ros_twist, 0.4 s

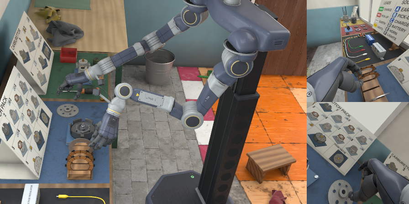R 660 -237 93, 39 -2 -92, 92 -4 40, 47, tips 15 4 124, 15 89 124, 6 44 74, -10 40 66, -21 39 60. L 614 168 144, 49 -15 -86, -17 -98 8, 13, tips 15 -33 124, 24 -61 125, 6 -61 125, -10 -40 66, -21 -39 59. Base. Camera 851 1349 1233, -30 -75 -59, -95 30 10

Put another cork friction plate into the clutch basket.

right_twist: {linear: {x: 0.000, y: 0.000, z: 0.000}, angular: {x: 0.00, y: 0.00, z: 0.00}}
right_gripper: {position: 0.048}
right_thumb: {thumb_x: 0.000, thumb_y: 0.000, thumb_z: 0.000}
right_index: {index_x: 0.000, index_y: 0.000, index_z: 0.000}
right_middle: {middle_x: 0.000, middle_y: 0.000, middle_z: 0.000}
right_ring: {ring_x: 0.000, ring_y: 0.000, ring_z: 0.000}
right_little: {little_x: 0.000, little_y: 0.000, little_z: 0.000}
left_twist: {linear: {x: 0.024, y: 0.010, z: -0.033}, angular: {x: 0.18, y: 0.01, z: -0.09}}
left_gripper: {position: 0.013}
left_thumb: {thumb_x: 0.000, thumb_y: 0.000, thumb_z: 0.000}
left_index: {index_x: 0.000, index_y: 0.000, index_z: 0.000}
left_middle: {middle_x: 0.000, middle_y: 0.000, middle_z: 0.000}
left_ring: {ring_x: 0.000, ring_y: 0.000, ring_z: 0.000}
left_little: {little_x: 0.000, little_y: 0.000, little_z: 0.000}
cmd_vel: {linear: {x: 0.000, y: 0.000}, angular: {z: 0.000}}
